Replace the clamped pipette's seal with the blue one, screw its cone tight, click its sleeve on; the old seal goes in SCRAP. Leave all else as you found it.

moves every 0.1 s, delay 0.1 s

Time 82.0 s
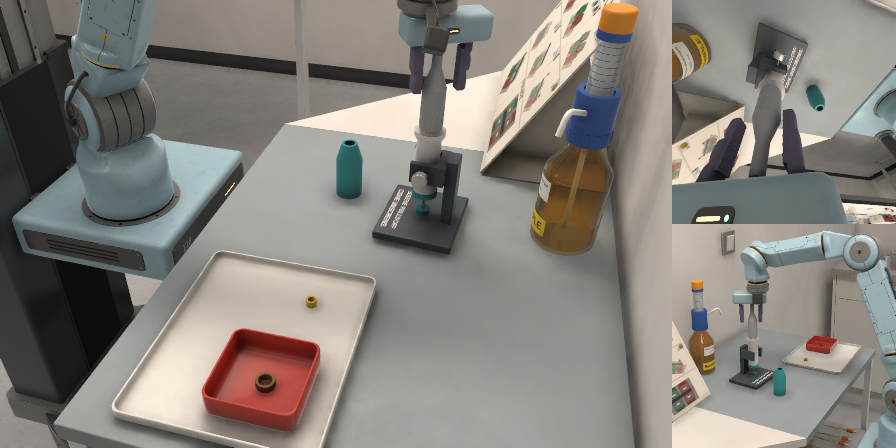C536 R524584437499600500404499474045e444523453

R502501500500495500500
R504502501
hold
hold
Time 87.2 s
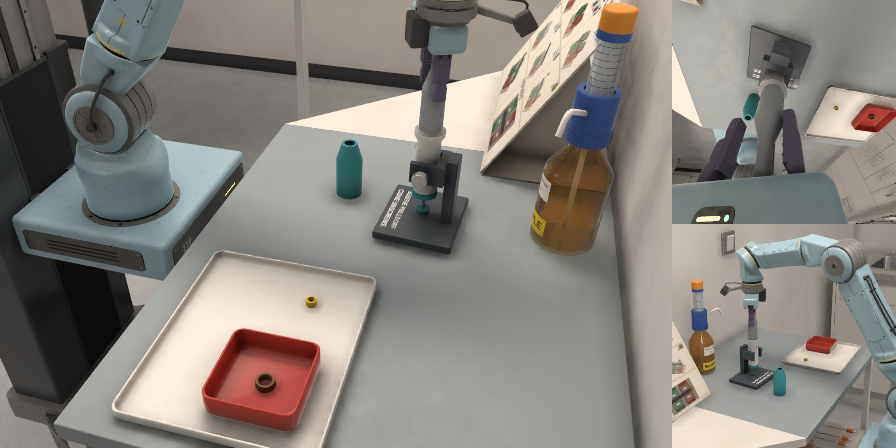C536 R529585434499600499517500401045e457525471

R501499499
R501497497
R501497495500496500500
R502498497500488500500
R504500501500476500500
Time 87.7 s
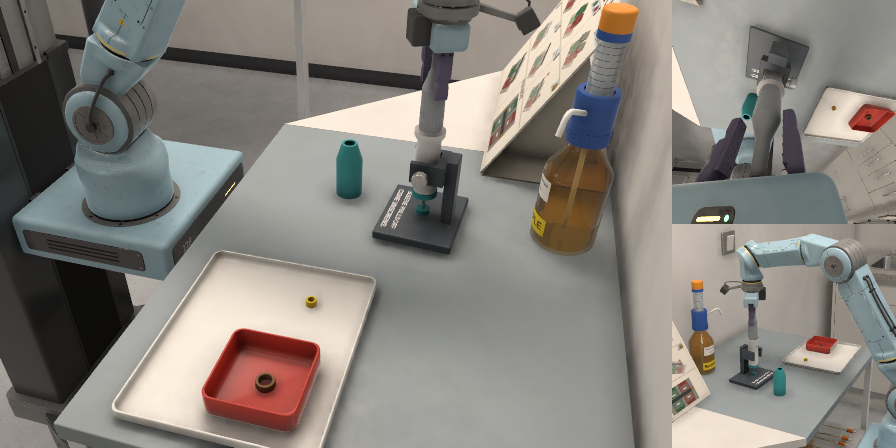C536 R530584433500600499521499402045e457526470

R507501504500461500500
R508500505500451500500
R507500506500446501500
R505500508500445501500
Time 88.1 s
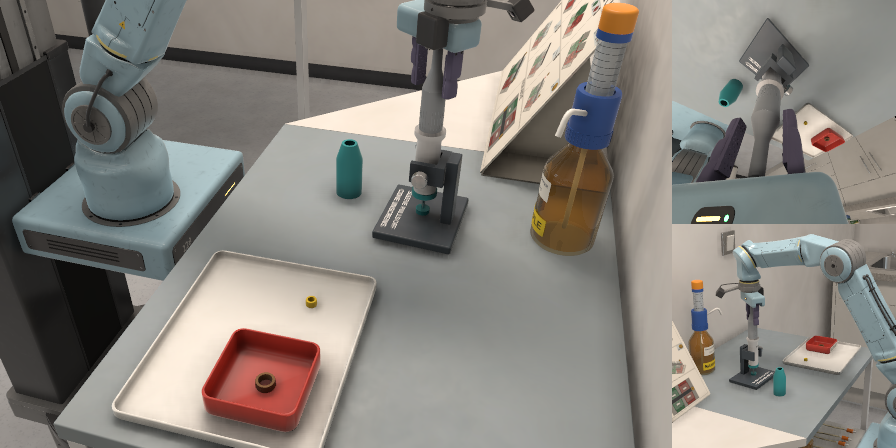C536 R533584435500600499575499434045e458526467

R504501509500445501500
R502500509500444500500
R500500510500445500500
R497500510500445501500
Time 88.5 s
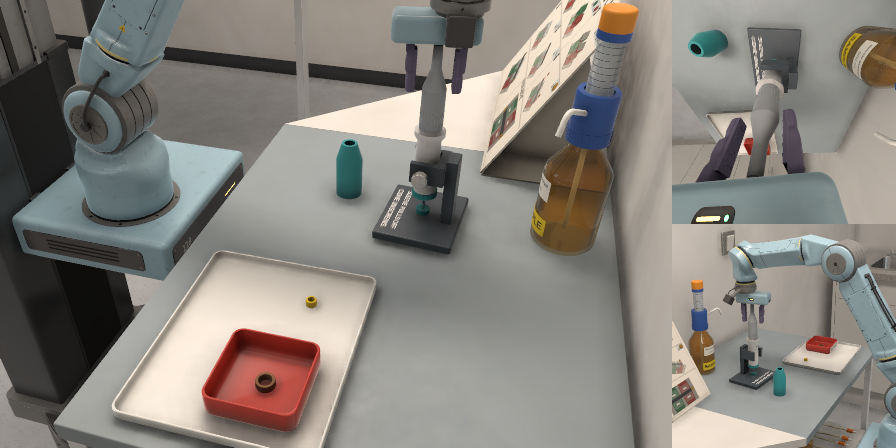C536 R534584438500600500600500501045e457526465

R496500509500446501500
R494500507500446500500
R493500506500446500500
R492500505500447501500
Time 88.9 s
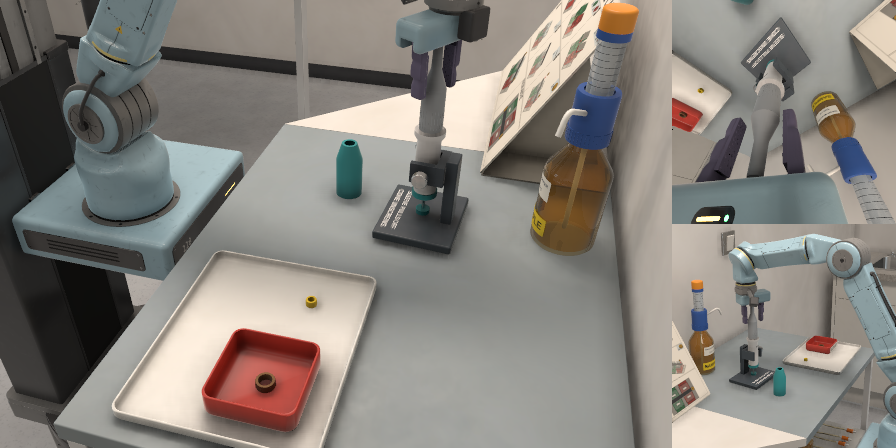C536 R532584442500600500559500581045e452524463

R491500503500447501500e489497492
R491499501500449500500
R491500499500450500500
R492500498500449500500
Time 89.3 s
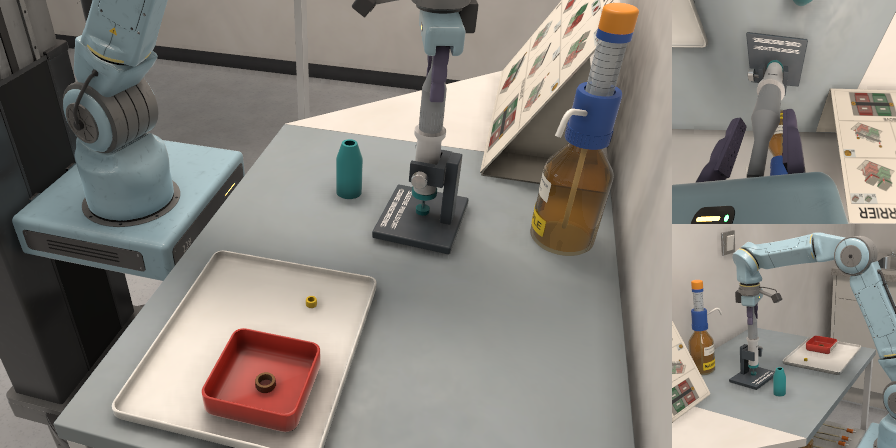C536 R528584443500600500493500600045e449523461

R492501496500450500500
R494500494500451500500
R495500494500451500500
R496500493500452501500
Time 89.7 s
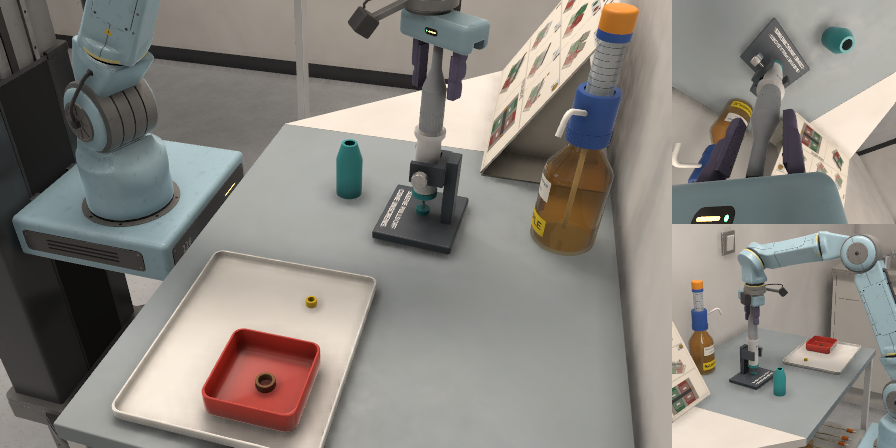C536 R525584441500600500420500560045e445522457

R496500492500450501500
R498500492500453500500
R500500492500459500500
R501501494500468500500
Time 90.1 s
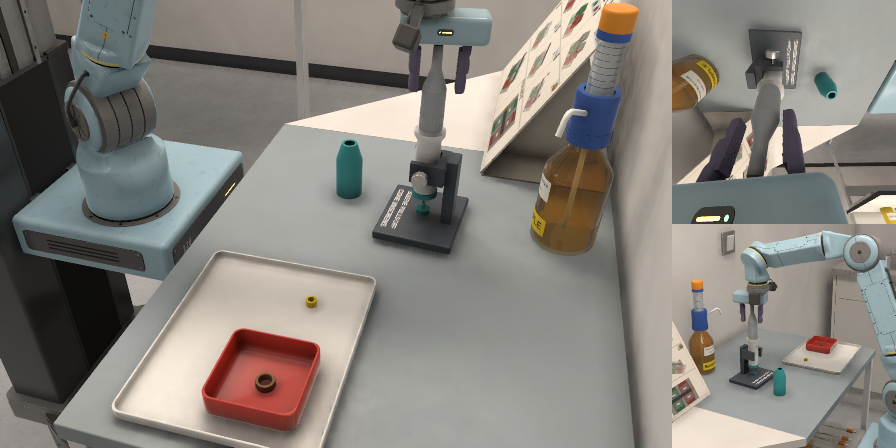C536 R523584438500600500400500500045e444523454

R502501497500480500500
R502500499500491500500
R503501501
R503501501
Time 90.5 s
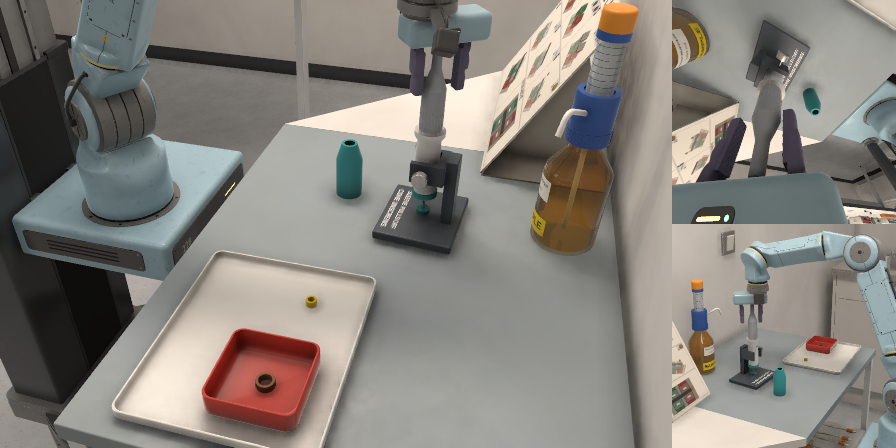C536 R524584436500600500406500466045e445524452

R502501501
hold
hold
R500500500500500500460
